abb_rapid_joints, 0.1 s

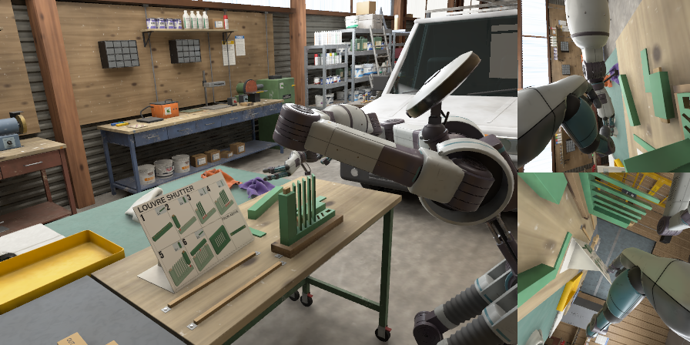R joints 112 68 -89 109 -13 17 16, 798 -187 197, 91 36 -21, -36 93 6, 85, tips 22 -14 152, 22 129 153, 9 54 93. L joints 141 11 -92 130 47 -92 39, 560 -169 275, 72 34 -61, -43 90 -1, 29, tips 24 -24 133, 24 -92 135, 9 -54 92. Torso joints 396. Base. Camera 231 1321 708, 35 -89 -30, -93 -35 -6
T_ROB_R: MoveAbsJ [111.6,67.7,-89.0,109.3,-13.3,17.4,16.2], vmax, fine, tool0;
T_ROB_R: g_MoveTo 85.2;
T_ROB_R: Set_thumb [21.9,-13.8,151.6];
T_ROB_R: Set_index [22.2,129.1,153.0];
T_ROB_R: Set_middle [8.5,54.5,92.9];
T_ROB_L: MoveAbsJ [140.6,11.4,-92.0,130.0,46.6,-91.8,38.6], vmax, fine, tool0;
T_ROB_L: g_MoveTo 28.9;
T_ROB_L: Set_thumb [24.3,-23.9,133.5];
T_ROB_L: Set_index [24.5,-91.9,135.0];
T_ROB_L: Set_middle [8.6,-54.4,92.4];
Set_torso [395.8];
Set_base [0.0,0.0,0.0];

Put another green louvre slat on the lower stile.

T_ROB_R: MoveAbsJ [111.0,67.1,-87.9,109.5,-9.4,13.3,19.6], vmax, fine, tool0;
T_ROB_R: g_MoveTo 85.4;
T_ROB_R: Set_thumb [21.9,-13.9,151.6];
T_ROB_R: Set_index [22.1,129.3,153.0];
T_ROB_R: Set_middle [8.1,54.5,92.5];
T_ROB_L: g_MoveTo 29.3;
T_ROB_L: Set_thumb [23.8,-24.4,133.8];
T_ROB_L: Set_index [24.5,-92.4,135.1];
T_ROB_L: Set_middle [8.7,-54.4,92.5];
Set_base [0.0,-0.1,0.0];
